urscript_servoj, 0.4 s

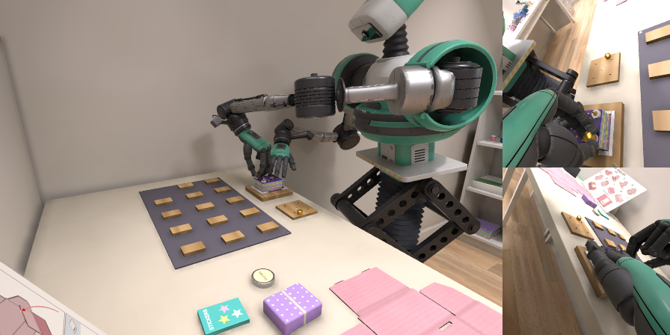R joints -13 34 3 132 75 -69 -52, 338 -134 1, 10 27 -96, 32 90 29, 28, tips 55 104 74, 27 141 100, 4 153 101, -18 145 97, -40 124 84. L joints 95 -10 -100 50 108 -116 -154, 444 -49 62, -1 2 -100, 80 -60 -2, 5, tips 15 -37 124, 24 -57 125, 6 -59 125, -10 -43 56, -22 -42 51. Torso joints 219. Base. Camera 578 820 362, -13 -94 -31, -99 14 -1
servoj([-0.2235, 0.5982, 0.0494, 2.3055, 1.3053, -1.2108, -0.9031]) # right
rq_move(179) # right
set_thumb([0.055, 0.104, 0.074]) # right
set_index([0.027, 0.141, 0.100]) # right
set_middle([0.004, 0.153, 0.101]) # right
set_ring([-0.018, 0.145, 0.097]) # right
set_little([-0.040, 0.124, 0.084]) # right
servoj([1.6578, -0.1826, -1.7420, 0.8719, 1.8906, -2.0184, -2.6923]) # left
rq_move(241) # left
set_thumb([0.015, -0.037, 0.124]) # left
set_index([0.024, -0.057, 0.125]) # left
set_middle([0.006, -0.059, 0.125]) # left
set_ring([-0.010, -0.043, 0.056]) # left
set_little([-0.022, -0.042, 0.051]) # left
set_torso([0.219])
set_base([0.000, 0.000, 0.0000])

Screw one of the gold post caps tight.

servoj([-0.2037, 0.6134, 0.0238, 2.3005, 1.2674, -1.2311, -0.8691]) # right
rq_move(220) # right
set_thumb([0.055, 0.104, 0.075]) # right
set_index([0.027, 0.143, 0.097]) # right
set_middle([0.005, 0.133, 0.118]) # right
set_ring([-0.017, 0.145, 0.098]) # right
servoj([1.6597, -0.1824, -1.7406, 0.8726, 1.8916, -2.0205, -2.6919]) # left
rq_move(231) # left
set_thumb([0.015, -0.035, 0.124]) # left
set_index([0.024, -0.059, 0.125]) # left
set_middle([0.006, -0.060, 0.125]) # left
set_ring([-0.010, -0.042, 0.056]) # left
set_little([-0.021, -0.042, 0.051]) # left
